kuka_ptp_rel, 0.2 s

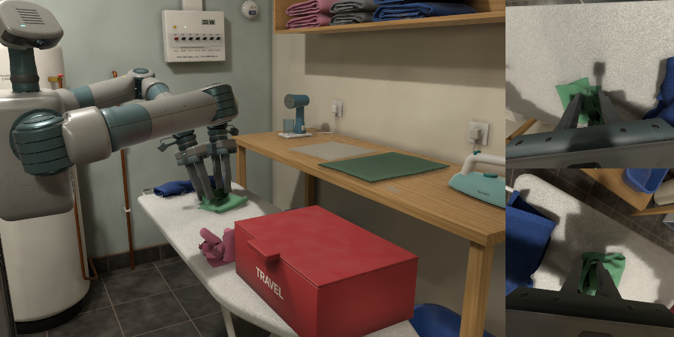R joints 98 -6 -106 70 -79 91 58, 613 85 912, -3 -24 -97, 27 -94 22, 33. L joints 103 32 -110 124 -102 58 -71, 535 54 911, 20 -26 -94, -20 93 -30, 40. Torso joints 666. Base. Camera 38 -1261 1369, 44 86 -25, 89 -46 -2

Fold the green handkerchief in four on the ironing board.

R: PTP_REL {A1 -0.07, A2 0.97, A3 0.85, A4 1.01, A5 0.19, A6 -1.13, A7 -0.07}
R: GRIP(36.4)
L: PTP_REL {A1 1.00, A2 -0.92, A3 -0.26, A4 -0.16, A5 1.44, A6 2.04, A7 0.16}
L: GRIP(45.2)
